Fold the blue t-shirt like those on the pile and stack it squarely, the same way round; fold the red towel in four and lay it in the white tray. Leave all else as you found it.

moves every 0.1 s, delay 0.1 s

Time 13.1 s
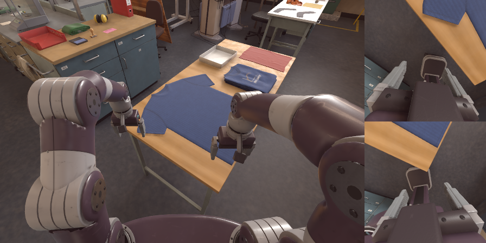C548 R537623321500600500600500500094e541533260 L443645358500600499600500500094e445547305 E500548

B516569431
B515567432
B515565435
B514562438
B513559441
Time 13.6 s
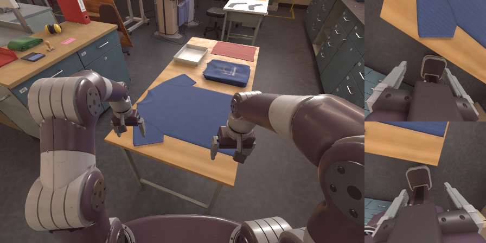C548 R537623320500600500600500500094e545533260 L443645358500600499600500500094e447547303 E500548

B512556444
B511552448
B510547453
B509543457
B508539461
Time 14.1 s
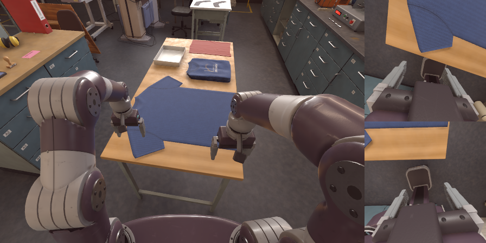C548 R537623320500600500600500500094e543533260 L443645358500600499600500500094e447547303 E500548

B507534466
B506529471
B505525476
B504519481
B503514486
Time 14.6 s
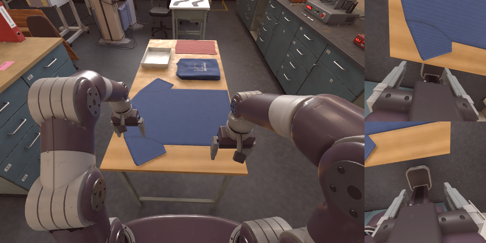C548 R537623320500600500600500500094e545533260 L443645358500600499600500500094e447547302 E500548

B501509491
hold
hold
hold
hold
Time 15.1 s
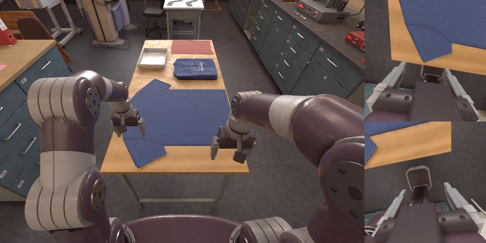C548 R537623320500600500600500500094e545533260 L443645358500600499600500500094e447547302 E500548

hold
hold
hold
hold
R501501500500499500460 L500500499500501500460
